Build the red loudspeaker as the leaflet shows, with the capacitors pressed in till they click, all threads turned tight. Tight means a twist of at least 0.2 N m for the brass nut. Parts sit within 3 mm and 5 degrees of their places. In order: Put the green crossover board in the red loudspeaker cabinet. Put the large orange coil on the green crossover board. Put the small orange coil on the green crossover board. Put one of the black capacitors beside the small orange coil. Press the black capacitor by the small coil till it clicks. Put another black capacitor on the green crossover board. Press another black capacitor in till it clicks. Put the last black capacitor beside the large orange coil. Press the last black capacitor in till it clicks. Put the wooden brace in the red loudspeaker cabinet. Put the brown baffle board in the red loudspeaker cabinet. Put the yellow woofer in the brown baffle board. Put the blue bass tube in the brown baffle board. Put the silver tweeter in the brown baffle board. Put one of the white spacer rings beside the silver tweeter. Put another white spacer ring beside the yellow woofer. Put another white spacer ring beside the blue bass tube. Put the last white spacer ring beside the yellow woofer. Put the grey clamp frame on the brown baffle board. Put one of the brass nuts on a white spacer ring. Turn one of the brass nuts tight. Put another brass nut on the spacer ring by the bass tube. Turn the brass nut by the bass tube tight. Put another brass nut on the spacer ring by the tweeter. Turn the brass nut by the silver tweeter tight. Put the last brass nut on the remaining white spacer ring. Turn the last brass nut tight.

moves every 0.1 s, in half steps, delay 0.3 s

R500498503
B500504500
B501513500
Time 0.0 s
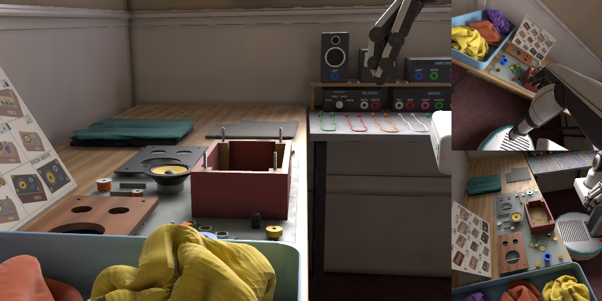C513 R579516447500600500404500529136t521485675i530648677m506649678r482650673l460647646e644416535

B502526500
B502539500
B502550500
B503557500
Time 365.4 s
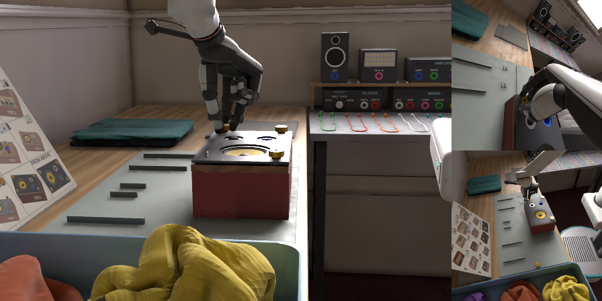C513 R499550543499600501570500572015t521548676i534585678m509584677r486559581l469559574e565434493

R504498505497604500500i498492498m500494498r500502499
R504500505499606502500
R504500505499606502500t503513496i498493497m500495498
R504500505498604503500t503511497i498493498m500496499
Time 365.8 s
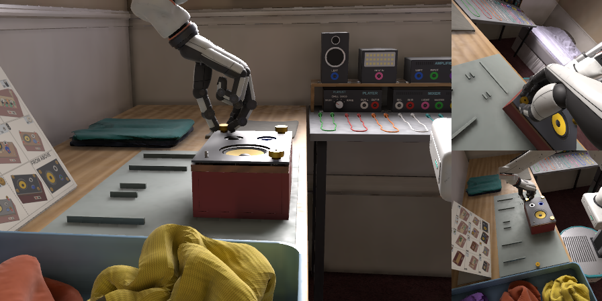C513 R499550543499600501600501499015t521548676i534585678m509584677r485560580l469559572e556448505

R505500504498600503500t503510497i499494498
R505498504498568503500t503512497i499493498
R503498502498528503500m500496498
hold
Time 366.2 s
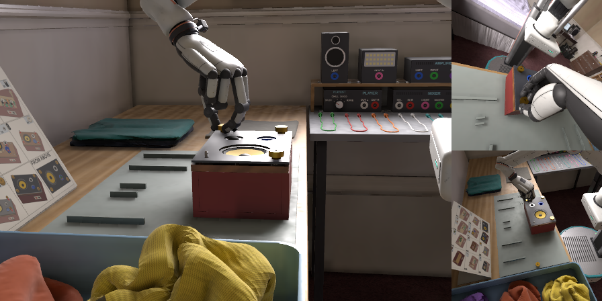C513 R499550544500600502569501428016t521548676i534586678m509584677r486561579l469559572e559451516

Rt503510497i498494498m500497499
Rt502506499i499496499m500499500
R503498502499498502500t501502500i500498500
R503498502500496500500t500499500i501500500m500500499
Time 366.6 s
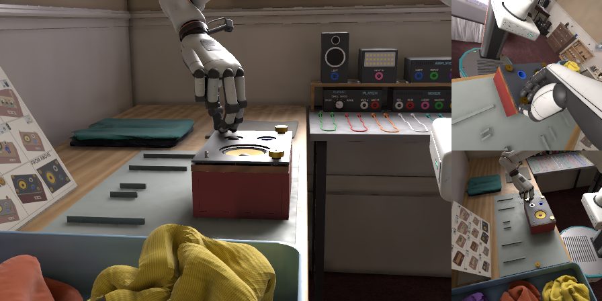C513 R499550544500600501552501415016t521548676i534585678m509584677r486561579l469559572e560450517

R503498502500492500500i500501500m500501500
R504498501500486500500t500498500i500502500m500501500
R503498500500456500500t500498500i500502500m500502500
R500498500502418501500t500497500i500503500m500502500
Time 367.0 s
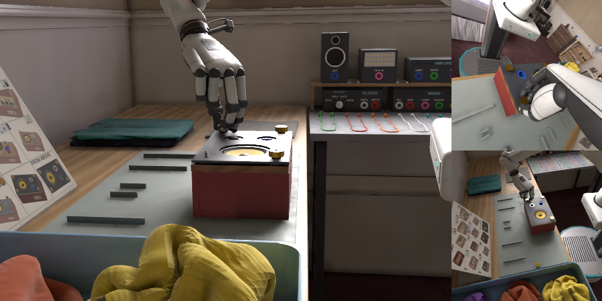C513 R500550544499600500554501416018t521546677i535586678m508585678r486561579l469559572e560451517

R498500499503398500500m500502499
R500498497501392498500
R501498496501394498500
R501498496504394498500m500501500r500497504l501498505
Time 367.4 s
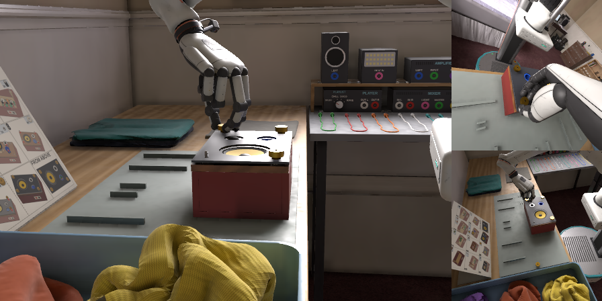C513 R499550544498600500585502447024t521544676i534589678m508589678r486561579l469559572e556451511

R502498497504392498500r500497505
R502498497503394500500t501500500r500496506l501496505
R502496497503394500500r500499507l501499506
R502496497503394500500r500499506l501499505
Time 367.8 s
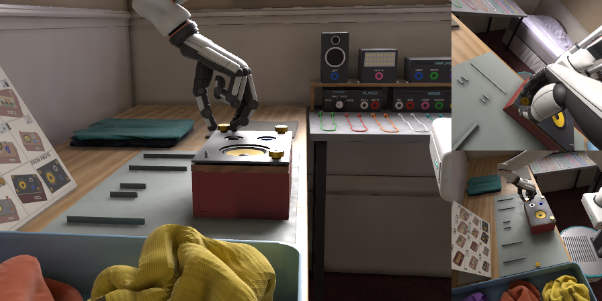C513 R499550544499600499597502525026t521543676i534590678m508590677r486560582l469558574e560441498

R502496497503394500500m501501501r500500506l500501504
R504498495502394501500r500500503l500500503
R505498496502396501500r500500503
R506496499500400503500
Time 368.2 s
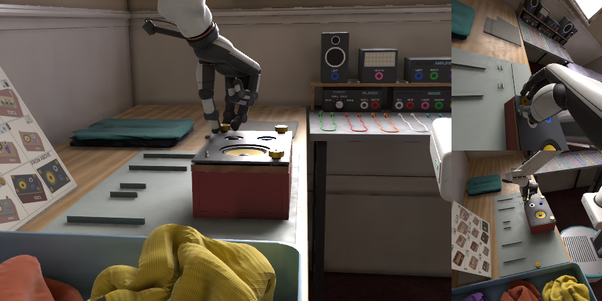C513 R499550544500600500540500592026t522542677i534590678m509590677r486557591l469556582e573426490

R504496498499404502500l501500501
R504498498499408502500
R503498500499424504500
R503496500499460504500
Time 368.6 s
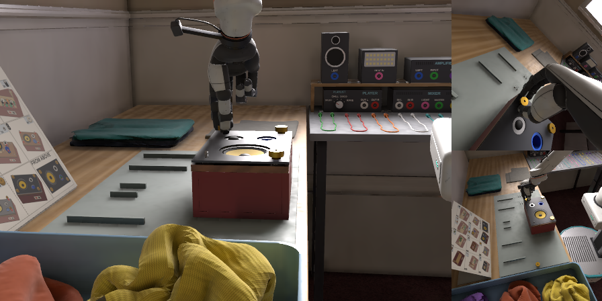C513 R500550544501600500474500596027t522542677i534590678m509591678r486557593l469556584e590417489

hold
R501496498500500503500
hold
hold
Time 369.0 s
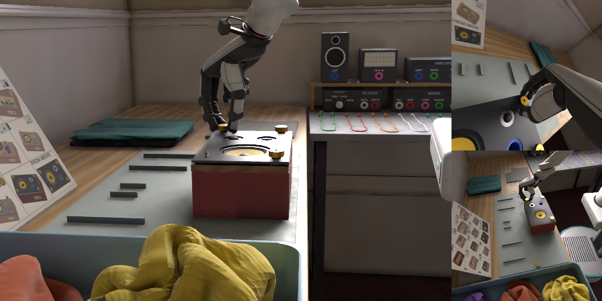C513 R500549543500600500435500576027t522542676i534590678m509591678r486557594l470556584e595415490

R503502500500502500500t500504500i499495500m500495500
R503502500500504500500m500494500
R501500498500504500500t500504500
R501500498500506500500t500502499i500497499m499499499
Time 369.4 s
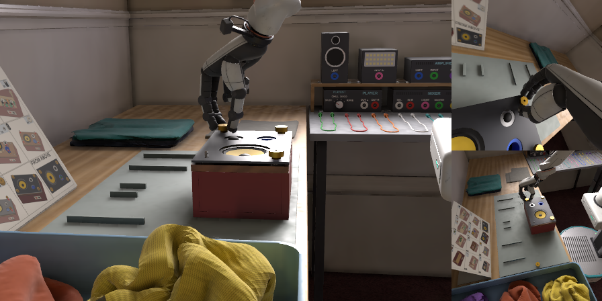C513 R500549543499600500435499576025t522543676i534589678m509590678r486557594l470556584e595415490

R503500500500508500500t501509497i499494498m499497498r500500497l500500497
R503498500500516500500t501514496i499492497m499495497r500500496l501500496
R500498500500548500500t502515496i498491497m500494497r500500496l501501496
R500498500500580500500t502519494i498489496m500493497r500500496l501501496
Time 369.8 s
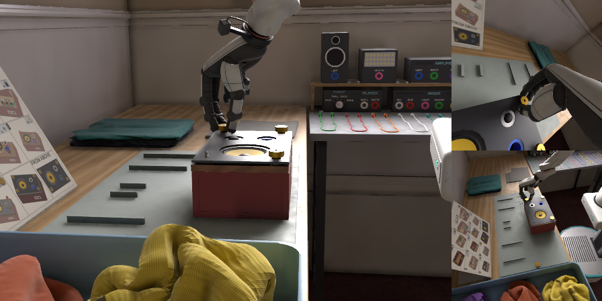C513 R500550543499600500438499579019t521546676i534587678m509586678r486557593l470556584e595416489

R500498500500596500500t503522493i497488496m500493497r500500496
R500498500500600497500t503524492i498487496m500492497r500501496l500501497
R499498502500602497500t503523492m500493497r500501496l500501497
R499498502500604497500t503522492i498488496m500494497r500501496l500501497
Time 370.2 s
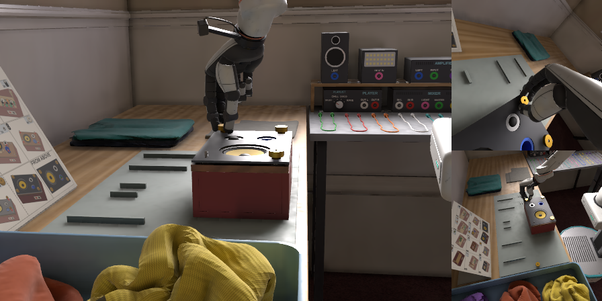C513 R500550543498600500486500599015t521548676i534586678m509583676r486557587l470557578e586419488

R499498502498604499500t503520493i497490496r499501496l500501497
R499498504498604499500t503518494i497491497m500495498r499501497l500501497
R499498504498606499500r499501497
R499498504498606499500t503519494i498489497r500502498l500501498
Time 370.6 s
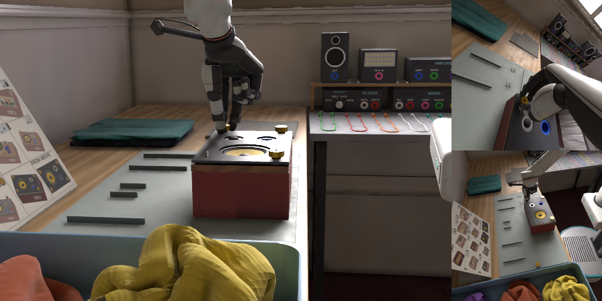C513 R499550543499600500561501580015t521548676i534585678m509584676r486558583l470558575e569430491

R501498506497606500500i498489496
R502498507497606500500
R504498505497606500500
R504498505499604502500
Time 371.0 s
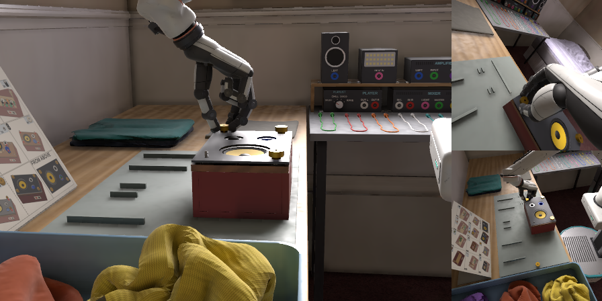C513 R499550543499600501598500521015t521548676i534586678m509584677r486560580l469559572e557445501

R504498505499604502500
R505498504498604503500
R505498504498574503500
R505498504498532503500t504520493i498489496r499501499
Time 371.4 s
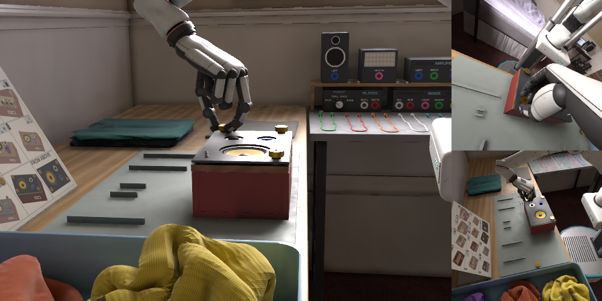C513 R499550544500600502583501445015t521548676i534586678m509584677r486560580l469560572e556452513

hold
hold
R503496502499498502500t503513496i498492498m500496498
R503496502499494502500t500503500i500498500m500499500
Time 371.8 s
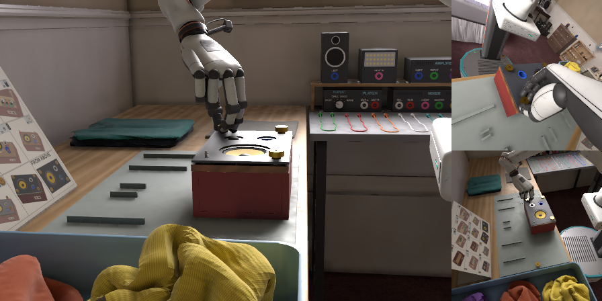C513 R499551544500600501552501415015t520548675i534586678m509584677r485561579l469560572e560451517

R503496502500490503500t500499500i500501500m500501500
R503494502502482501500t500499500m500501500
R502496501502448501500t500498499i500502499m500502499
R500498500500412500500i500502500
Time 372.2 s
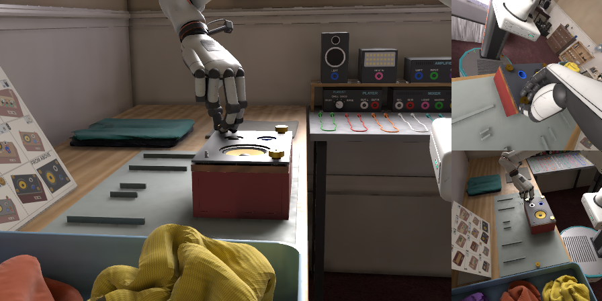C513 R499550544499600500555500416017t520547676i534586678m509585677r485561579l469560572e560451517

R501500498501396498500m500500499
R501500498501394498500t500499500
R500498497501392498500
R500498497503394500500r501500500l499500500
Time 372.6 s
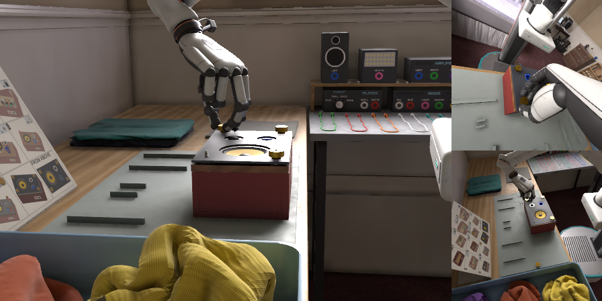C513 R499550544498600499591501459022t520545675i534589678m509588676r485561579l469560572e556451510

R502498497503394500500
R502496497503392500500
R502496497503394500500
R504498498503394500500m500501501r499499502l501499501
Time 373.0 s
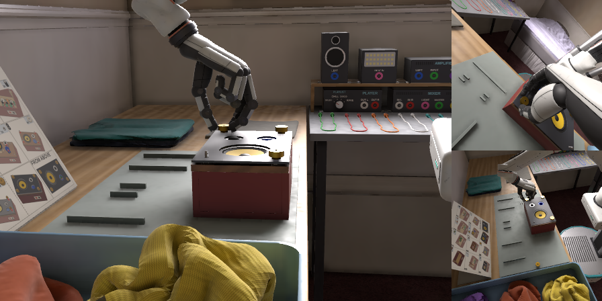C513 R499550544499600499593502538023t520544675i534589678m509588676r486561579l468560572e560440498

R504498498502394501500l501500502
R504496498502394501500l501500502
R506496499502398501500r500500501l501500501
R504498498500402503500
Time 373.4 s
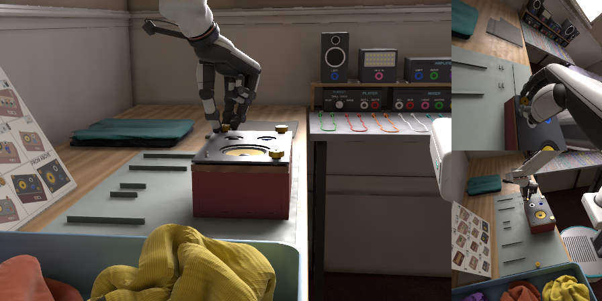C513 R499550543500600499546501589023t521544675i534589678m509588677r486560580l468559572e574426490

R504498498500404503500
R506498499499408504500
R504496501499428504500
R504496501500466503500t500500501i500501500m500501500r500499503l501498503
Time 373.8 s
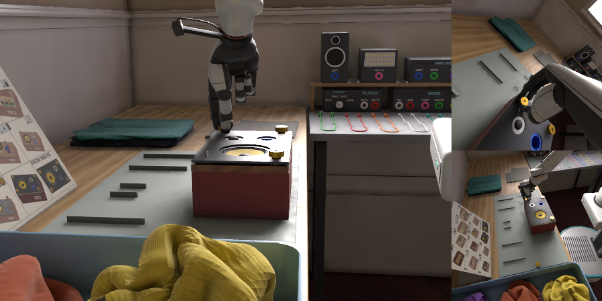C513 R499550543501600500471500596024t521544675i534589678m509589677r486560581l468559574e590417489

R501496498499492502500t500499501r500496505l501498504
R501498498499500502500t501499501m500502500r500498509
Ri500501500l502497505
Rt501499500r500501505l501497504
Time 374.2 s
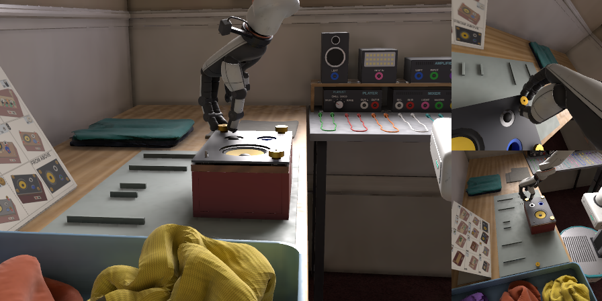C513 R500549543500600501435500576024t520544676i534589678m509589677r486559583l469558575e595415490

Rr500500503l501498504
Rt500505500i500495500m500496500r500500503l500501504
R501502498500504500500t500504500
Rt500504500
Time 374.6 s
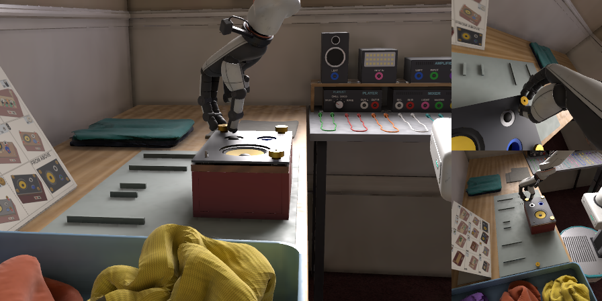C513 R500549543500600500435500576026t521543676i534590678m509591677r486557592l470554581e595415490

R502500501500504500500t500505498i499498499r500500499
R502498501500506500500t501514496i498494498m500495498r500500496l500501497
R503498500500510500500t501515495i498493497l501501496
R502498501500532500500t502518495i498491497m500494497r500500496
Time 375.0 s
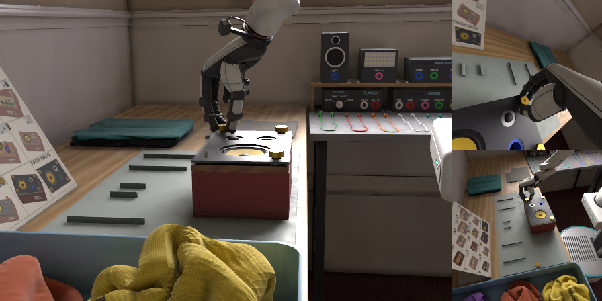C513 R500550543500600500437500577019t521546676i534587678m509587677r486557594l470555584e595416490

R500498500500566500500t502520493i498489496m500492496r500500496l501501496
R500498500500590500500t503525491i498487496m499491496r500500496
R499498502500598500500t503528489i498486495m499490495r500501496l500501497
R499498502501600498500t504530488i497485495m499489495r500501496l500501497
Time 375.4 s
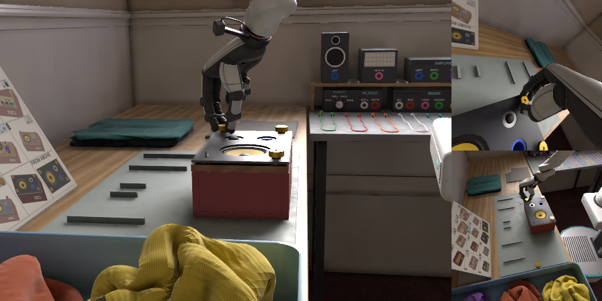C513 R500550543500600500452500588016t521548676i534586677m509585676r486557589l470556581e591417489

R499498502500602497500i497486495r500501496l500501497
R500498503500604497500t504529489m500490496r500501496l500501497
R500498503500606497500t503527490r499501497l500501497
R500498503498608499500t503526490i498487495m500491496r499501497
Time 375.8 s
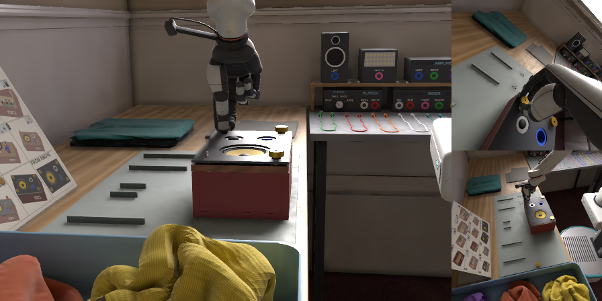C513 R499550543498600500534501594014t521549675i533585677m508584676r486558584l470558576e575425489

R502498504497606500500t503524491i498488496m500492496r499502498
R502498504497606500500t503523492
R502498504498606499500t503522493i498489497m500493497r500502499
R502498504497606500500
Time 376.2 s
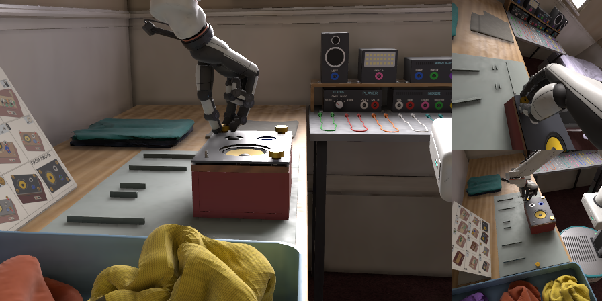C513 R499550543499600501587501549014t521549675i534585677m508585676r486559580l469559573e560439497

R504498505496606502500t503521493i498490497
R505498504496604502500t502519493m500493497
R505498504499606502500t502518494i498491497m500494498
R504498501499592502500t502517495
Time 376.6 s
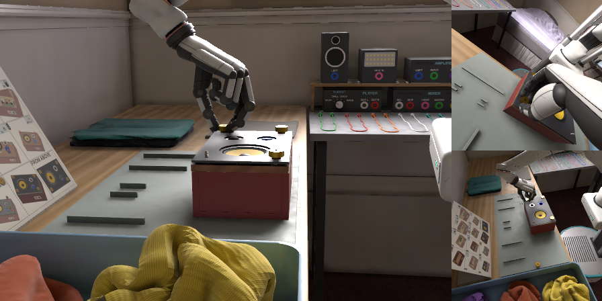C513 R499550544499600501596501472015t521549676i534586678m508585676r486561580l469559573e555451509

R504496501498552503500t503518494m500494497
hold
hold
hold
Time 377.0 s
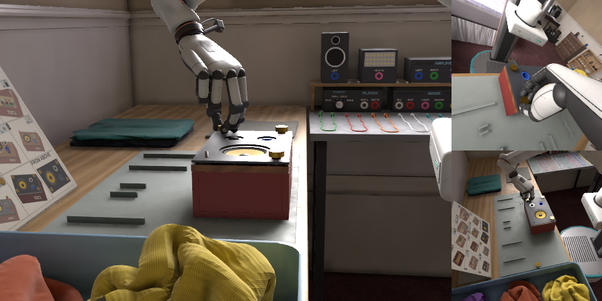C513 R500551544501600501554501416015t520549676i534585678m509585677r486561579l469559572e560451517

R502496501499498502500t503514495i498493497m500495498
R502496501499496502500t501506498i499497499m500498499
R501494498499492502500t500499500i500499500m500499500
R501494498500482500500t500499500i500501500m500501500
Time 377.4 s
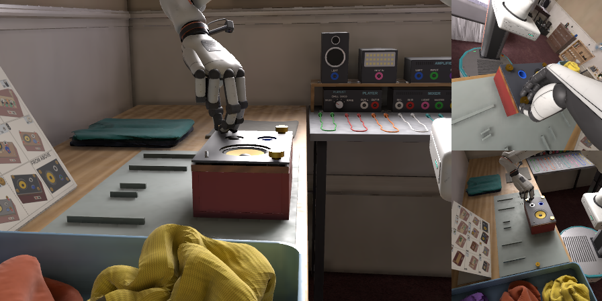C513 R500551544499600501553501415015t520549676i534586678m509585676r486561579l469559572e560451517

R501494498502448501500t500498500i500501500m500502500
R500498500502412501500t500498500i500502500m500502500
R500500497501396498500m500501499
R500500497502392497500
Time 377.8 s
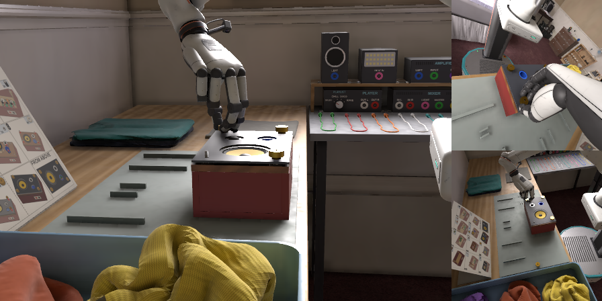C513 R500550544498600500569501427019t521547676i534588678m509588677r486561579l469559572e559451515

R501500496504394498500
R502498497503394500500
R502498497501392498500
R502498497503392500500
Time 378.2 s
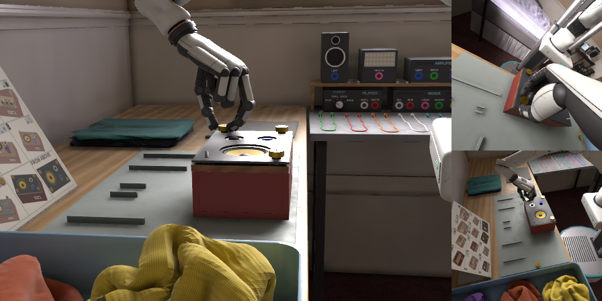C513 R499550544498600499599502488022t521545676i534589678m509589676r486561579l469559572e556447504

R504498498503394500500m500499500
R504496498503394500500t500499500i500501500m500500501r501499502l500498503
R504496498503396500500
R504498498502394501500r500499502l500499502
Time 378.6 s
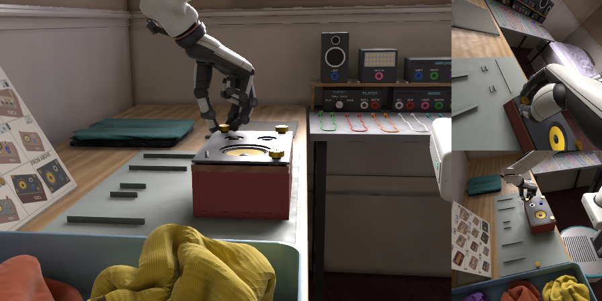C513 R499550543499600499570501572022t521545676i534589678m509589676r486561579l469559572e566432493

R504498498500398503500r499499502l501500501
R504498498500402503500
R504498498500404503500
R506498499500406503500
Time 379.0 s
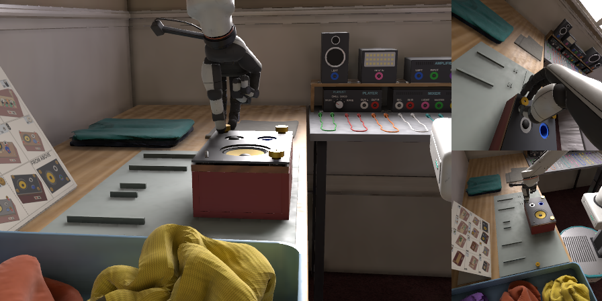C513 R499550543501600499498501600024t521544676i534590678m509589677r486559582l469558575e583420489

R506498499500430503500
R506496499499468504500
Rr500500502l500500502
Rt500499501m500501501r500499503l501499505
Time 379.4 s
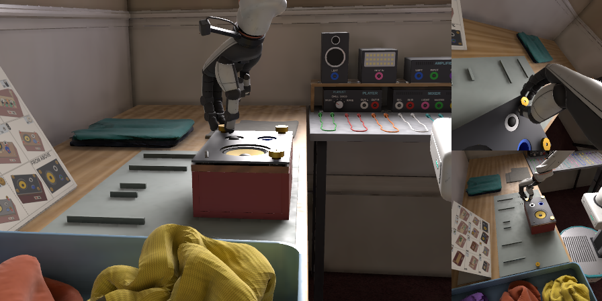C513 R500549544501600501441500581025t521543676i534590678m509589677r486559583l469557576e594416490

Ri499500500l501499506
R500500500500500500500r500500503l501499505
Rt501503500i500497500m500497500r500499508l501499505
R503502500500502500500t501505499i500498499m500498499r500499507
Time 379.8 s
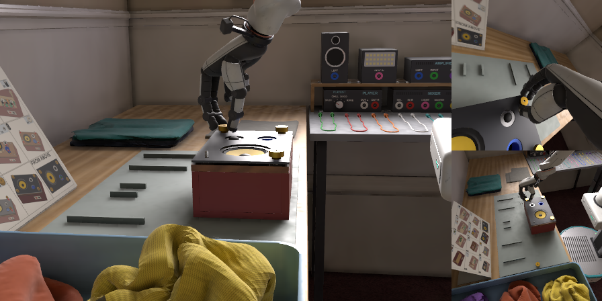C513 R500549543500600500435499576025t521543676i534590678m509590678r486558586l469557579e596415490

R504502501500504500500t502520494i499490497m500491496r500500502l500500499
R504502501500504500500t500499500i500497500m500497500r500500501l501500500
R503498500500506500500t501515495i499493498m500494498r500500499l500500498
R500498500500510500500t503532488i497485495m499487495r500501496l500501497
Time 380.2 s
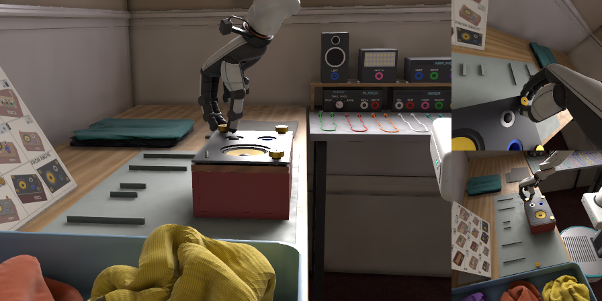C513 R500550543500600500436500576020t521546676i534588677m509588677r486557593l470555585e595415490

R501500498500518500500t505543481i496479492m499482491r500500496l501500496
R502498501500548500500t505540483i497481493m499484492r500500496l501501496
R499498502500578500500t505535485i497482493m500485493r500500496l501501497
R499498502500594500500t504532487i497484494m500488494r500501496l501501497
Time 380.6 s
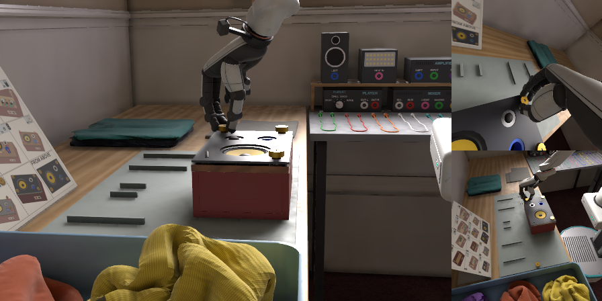C513 R500550543500600500441500580014t521549675i534585677m508584676r486558590l469556581e594416489

R499498502501600498500t504528489i496486495m500490495r500501496l500501497
R499498502500604497500t503524492i497489497m500492497r499501496l500501497
R499500502500604497500t503521493i497490497m500494497r499501496l500501497
R500500503498604499500t503518494i498491497m500494498l500501497
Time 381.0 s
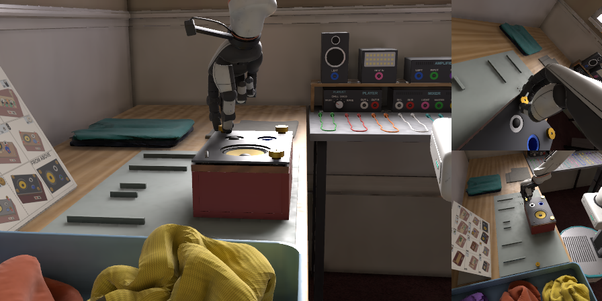C513 R500550543498600500495500600013t521549675i535585677m508583676r486558585l470557577e582421488

R499500504498606499500t503516495i498492497m500495498r500502498
R501500506498606499500r500502498l500501498
R502500504498606499500t503518495
R502500504497606500500t503520494i498490497m500493497r499502499
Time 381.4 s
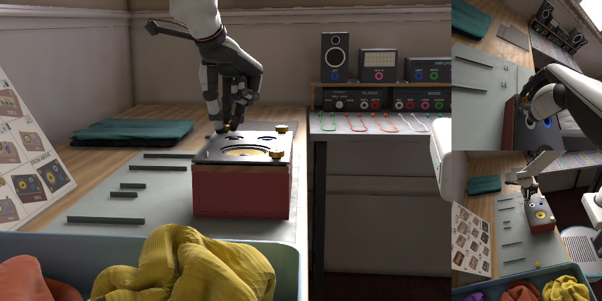C513 R499550543499600500575501566015t521548676i534585677m508584677r486559581l469559573e565433493

R502500504497606500500
R504500505497606500500
R504500505497606500500t503518494i498490497m500494498
R505498504496606502500i498491497
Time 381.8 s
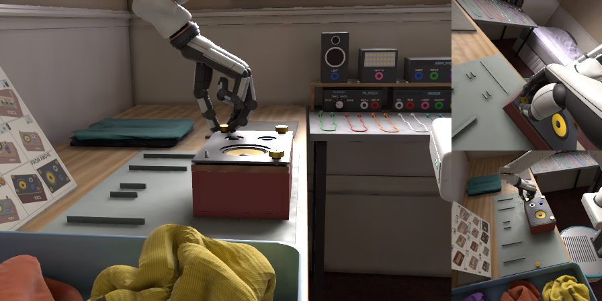C513 R499550543499600501600501491015t521549676i534586678m508584677r485561579l469560572e556448504

R505498504498602503500t503517495
R506498502498572503500m500495498
R504498501498530503500t503516495
Rt503516495i498492497
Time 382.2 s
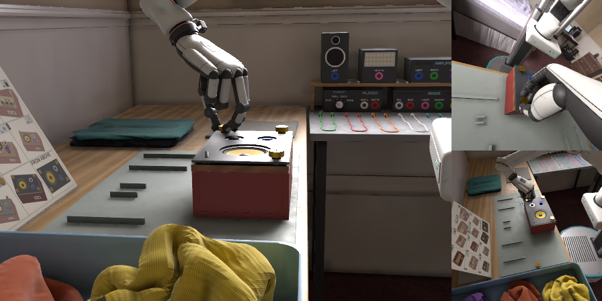C513 R500550544500600501570501429015t521549676i534586678m508584677r485561579l469560572e559451516

R504498501499500502500
hold
Rt503515496i499492498
Rt501507498i499497499m500498499
